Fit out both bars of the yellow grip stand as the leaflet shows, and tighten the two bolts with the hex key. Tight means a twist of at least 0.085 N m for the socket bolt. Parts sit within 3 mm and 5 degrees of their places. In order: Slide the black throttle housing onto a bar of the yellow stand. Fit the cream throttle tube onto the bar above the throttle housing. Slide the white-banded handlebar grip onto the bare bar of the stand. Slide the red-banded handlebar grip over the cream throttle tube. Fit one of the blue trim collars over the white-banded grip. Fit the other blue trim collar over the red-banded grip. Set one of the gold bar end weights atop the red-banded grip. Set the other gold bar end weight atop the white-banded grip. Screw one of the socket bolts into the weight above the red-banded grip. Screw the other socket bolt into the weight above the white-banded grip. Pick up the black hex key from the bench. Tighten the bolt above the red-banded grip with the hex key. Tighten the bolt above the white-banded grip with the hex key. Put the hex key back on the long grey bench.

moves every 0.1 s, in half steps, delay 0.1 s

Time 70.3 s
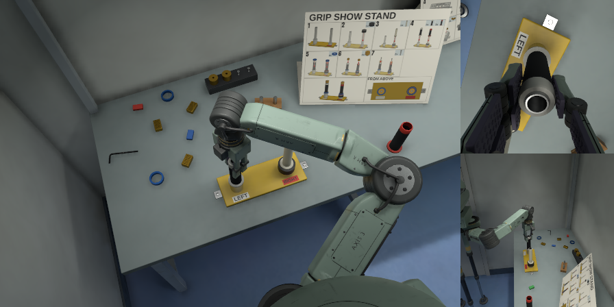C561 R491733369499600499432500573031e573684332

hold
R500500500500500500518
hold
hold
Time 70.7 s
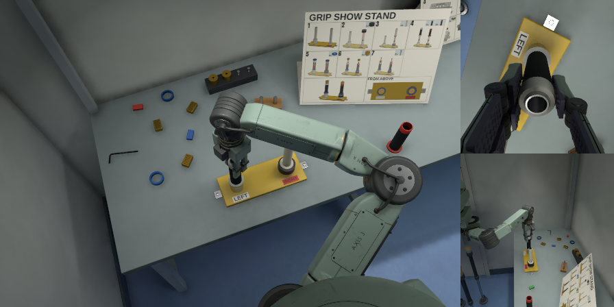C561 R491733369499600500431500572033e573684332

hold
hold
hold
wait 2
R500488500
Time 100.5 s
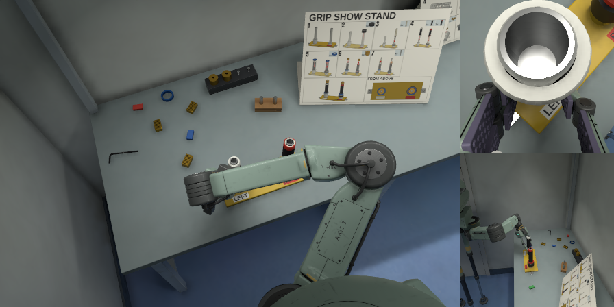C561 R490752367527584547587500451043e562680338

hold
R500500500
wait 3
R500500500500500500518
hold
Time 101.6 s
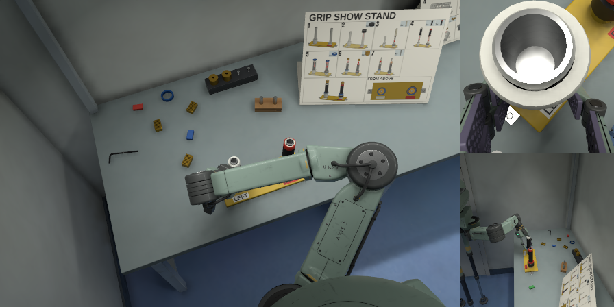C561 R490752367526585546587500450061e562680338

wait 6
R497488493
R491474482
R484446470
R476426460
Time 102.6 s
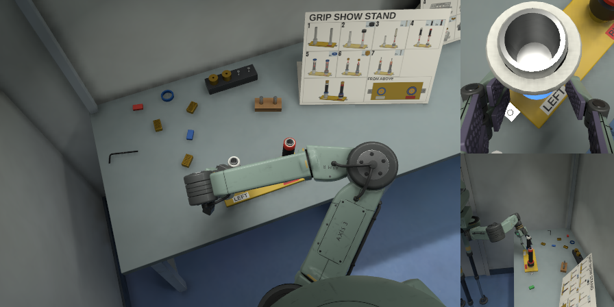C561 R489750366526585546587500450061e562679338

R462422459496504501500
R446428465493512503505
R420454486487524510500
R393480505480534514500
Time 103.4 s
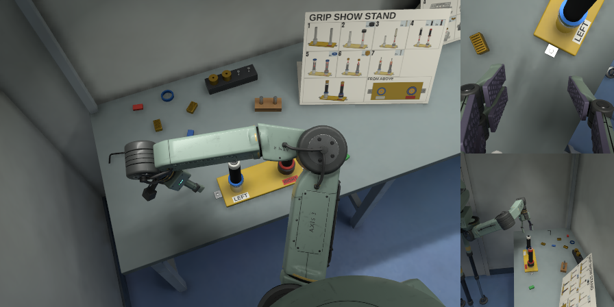C561 R458732360523595523568501427066e534673346

R366506526483544533500
R376506523486542531500
R406502517492532524500
R436502512496522517500
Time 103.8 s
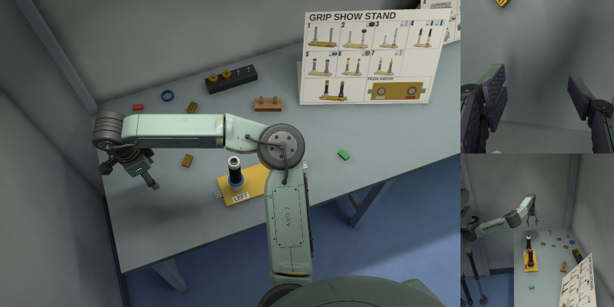C561 R431733365507600505541502409066e516680351

R471502509500510511500
hold
hold
hold
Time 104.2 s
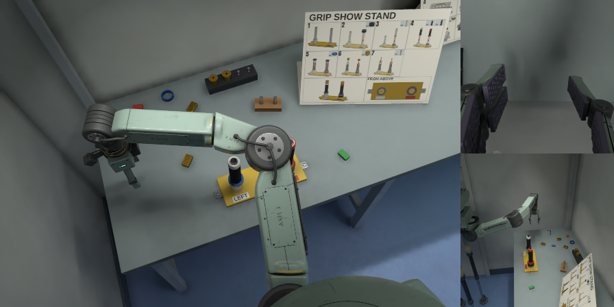C561 R422733367499600503532503405066e511682351

hold
B504496500
B511489500
B520480500
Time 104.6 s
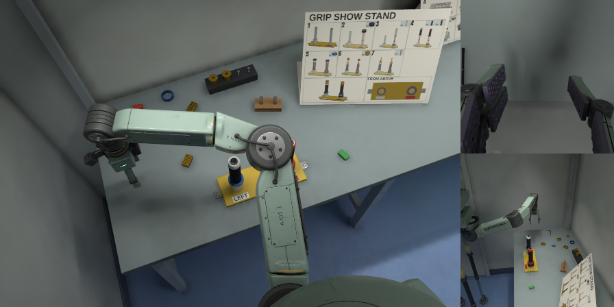C561 R422733368499600503532503405066e512682352

B527472500
R501502502 B533467500
B537462500
B539460500
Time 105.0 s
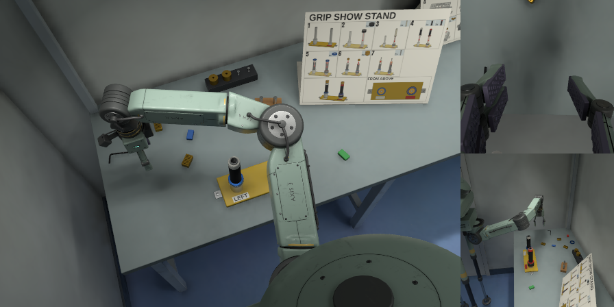C561 R430733382499600503532503405066e518682364

B540459500
B539461499
B535465499
B531468500
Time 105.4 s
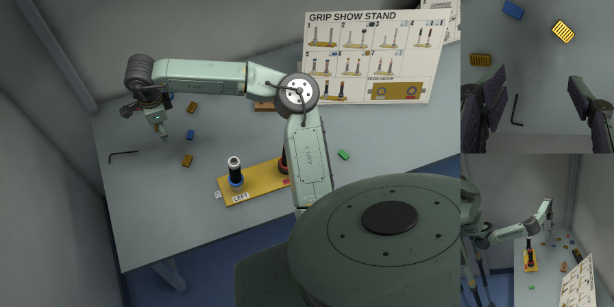C561 R441733403499600503532503405066e529682385

B524475500
B517483500
B509491500
hold
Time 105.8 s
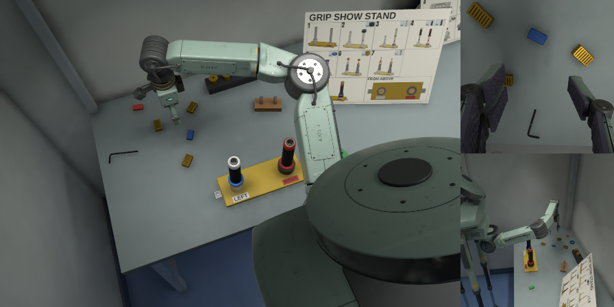C561 R447733415499600503532503405066e536682399

hold
R498500501
R495508515
R489520537
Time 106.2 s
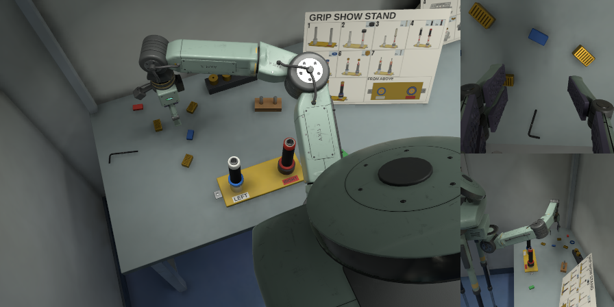C561 R447733415499600503532503405066e536682399

R477536567
R467548592
R463558609
R461560614
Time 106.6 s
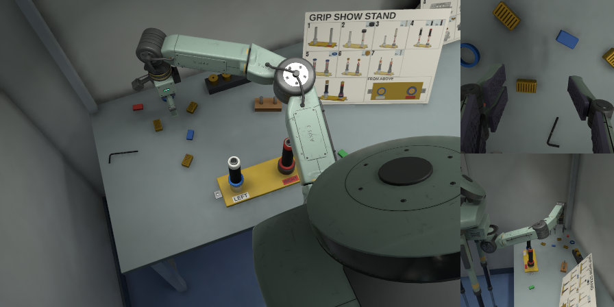C561 R442741431499600502532502405066e529687401

R463554604
R466548595
R473540579
R478532560
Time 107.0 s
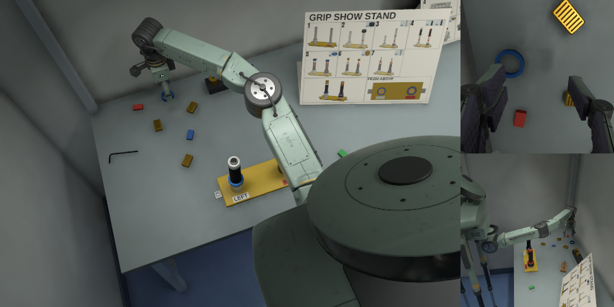C561 R435752451499600502532502405066e511697398

R488518535
R495506515
hold
hold
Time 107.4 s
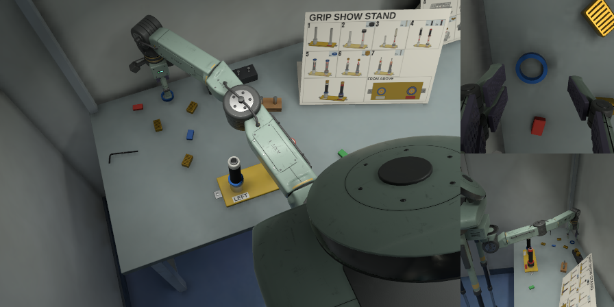C561 R433755457499600502532503405066e498702393

hold
hold
hold
R499498503
hold
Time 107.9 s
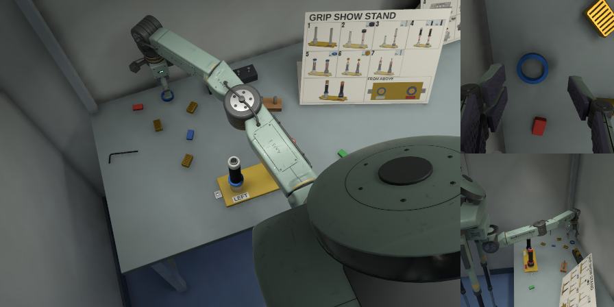C561 R433755458499600503532503405066e499702393

hold
hold
R498506501
R497514503502500499500
R495528504
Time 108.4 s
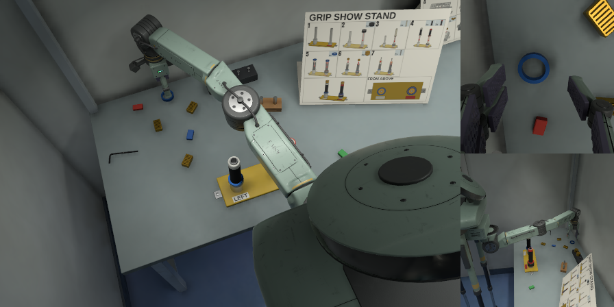C561 R433755458499600503532503405066e497702393

R495540504
R495548504
R497548503
R498536501
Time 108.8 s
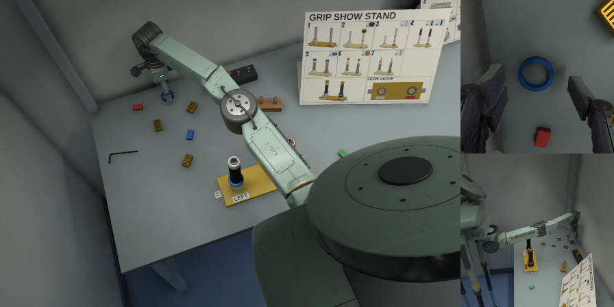C561 R432762459499600504532504405066e496706392

R500522500
hold
hold
hold
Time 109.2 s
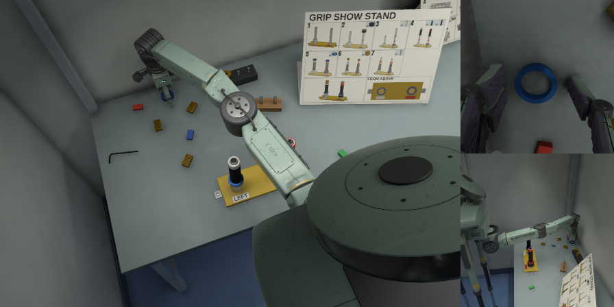C561 R432768459499600504532504405066e496709393

R500500500501500502460
R501500502501500502460
R501500502500500500460
R500500500500500500460
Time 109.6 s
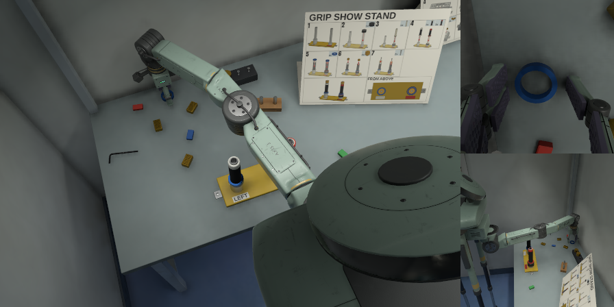C561 R432768459498600504532504405059e498709394

R499500498500500500460
R500500500500500500460
R500500500500500500490
R500500500500500500490
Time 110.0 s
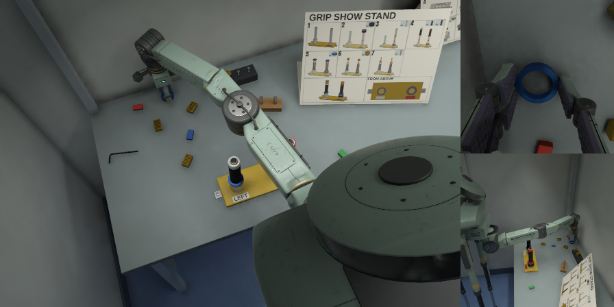C561 R432768459499600504532504405044e497709394

R500500500500500500490
hold
R500500500
hold
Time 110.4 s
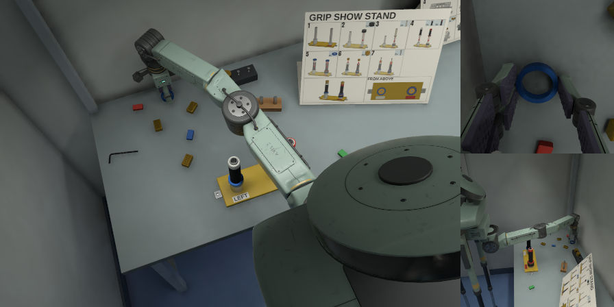C561 R431768459499600504532504405043e497709394

hold
R502486499
R505470496499502498500
R518450485499508498500
R533440470499518498500
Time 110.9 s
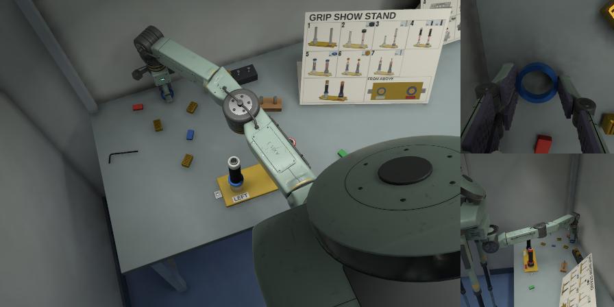C561 R432764458499600504531504405043e498707394

R555440453498526501500
R568450437498534501500
R577456427497538499500
R583454420496542500500
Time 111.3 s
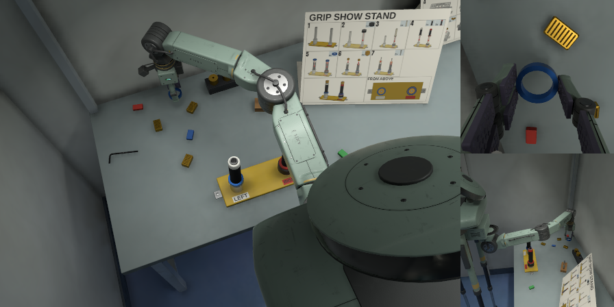C561 R443753448500600505511505401043e519697401

R588452418496544500500
R593452414496548500500
R591452415496546500500
R589452416496546500500e602472482
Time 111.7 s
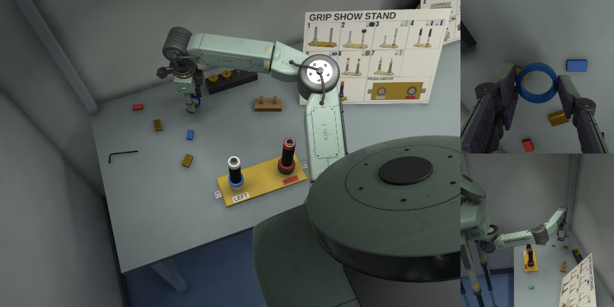C561 R461743431501600504480504402043e544687402

R588452416496546500500e596480477
R588454416496546500500e594480472
R588452416496546500500e590492471
R591450415497546499500e591490464
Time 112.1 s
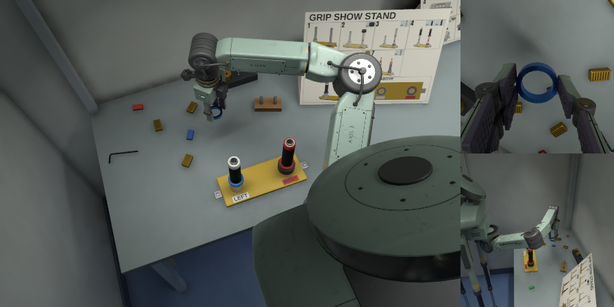C561 R479733414501600502450502413043e565681396

R592452417497546499500
R590452418497546499500
R588452416496546500500
R588452416496546501500
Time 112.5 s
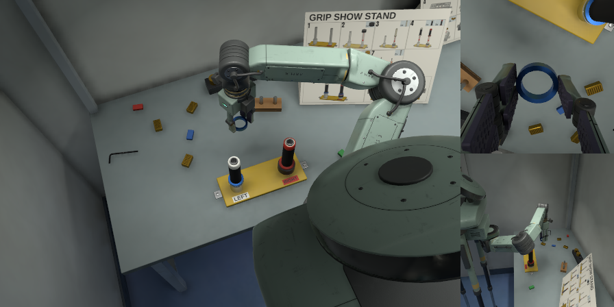C561 R498723397501600502425502434043e584677387

R588454416496546501500
R585456420497544499500
R569462434497536499500
R549474455497524499500
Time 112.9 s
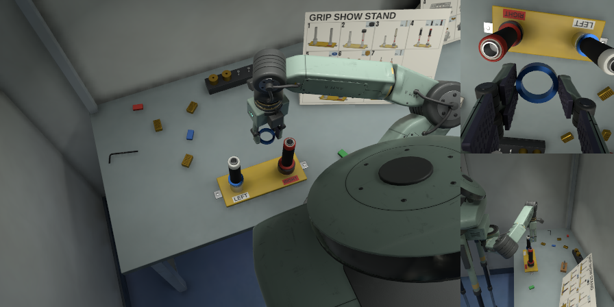C561 R515714380500600501408501460043e601671370

R527486476497514499500
R511494489
hold
hold
